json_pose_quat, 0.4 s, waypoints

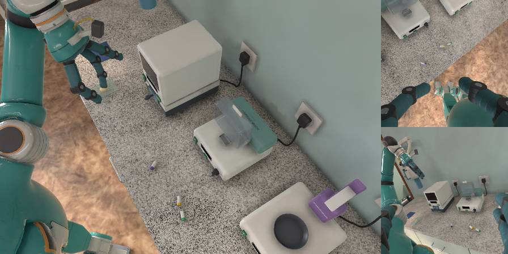R 278 -114 454, 21 97 -7, 93 -22 -28, 126, tips 0 -75 146, 12 74 147, -12 74 147. L 246 351 445, 39 -19 -90, 7 -97 24, 75, tips 0 27 145, 12 -102 129, -12 -26 147. Camera 526 43 911, -14 48 -87, 97 24 -2
{"right": {"position": [0.278, -0.114, 0.454], "rotation": [0.499, -0.627, -0.374, -0.467], "gripper": 0.126, "thumb": [0.000, -0.075, 0.146], "index": [0.012, 0.074, 0.147], "middle": [-0.012, 0.074, 0.147]}, "left": {"position": [0.246, 0.351, 0.445], "rotation": [0.110, 0.974, 0.056, 0.192], "gripper": 0.075, "thumb": [0.000, 0.027, 0.145], "index": [0.012, -0.102, 0.129], "middle": [-0.012, -0.026, 0.147]}}

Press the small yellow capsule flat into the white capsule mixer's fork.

{"right": {"position": [0.276, -0.114, 0.455], "rotation": [0.497, -0.626, -0.375, -0.469]}, "left": {"position": [0.244, 0.351, 0.447], "rotation": [0.110, 0.973, 0.056, 0.195], "gripper": 0.074, "index": [0.012, -0.104, 0.129]}}
